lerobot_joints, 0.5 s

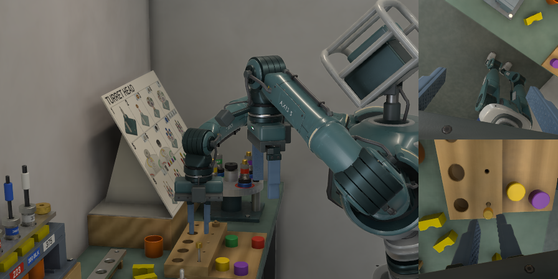R joints 108 -1 -104 75 -69 81 -30, 461 71 1099, 1 1 -100, -98 -19 -1, 23. L joints 159 71 -116 118 129 -115 71, 279 320 1294, -1 0 -100, 34 -94 0, 110. Torso joints 481. Base. Camera 152 1551 1670, 18 -96 -23, -98 -18 -1
{"right_j1.pos": 107.6, "right_j2.pos": -0.6, "right_j3.pos": -104.3, "right_j4.pos": 74.7, "right_j5.pos": -69.3, "right_j6.pos": 80.9, "right_j7.pos": -29.5, "right_grip.pos": 21, "left_j1.pos": 159.4, "left_j2.pos": 70.9, "left_j3.pos": -116.0, "left_j4.pos": 117.9, "left_j5.pos": 129.2, "left_j6.pos": -115.3, "left_j7.pos": 70.7, "left_grip.pos": 100, "t1.pos": 480.5, "forward.pos": 0.0, "left.pos": 0.0, "turn_left.pos": 0.0}

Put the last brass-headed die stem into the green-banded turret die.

{"right_j1.pos": 105.5, "right_j2.pos": -0.7, "right_j3.pos": -105.7, "right_j4.pos": 75.1, "right_j5.pos": -71.0, "right_j6.pos": 78.8, "right_j7.pos": -28.6, "right_grip.pos": 21, "left_j1.pos": 159.4, "left_j2.pos": 70.9, "left_j3.pos": -115.9, "left_j4.pos": 117.9, "left_j5.pos": 129.2, "left_j6.pos": -115.3, "left_j7.pos": 70.7, "left_grip.pos": 100, "t1.pos": 480.5, "forward.pos": 0.1, "left.pos": 0.0, "turn_left.pos": 0.0}
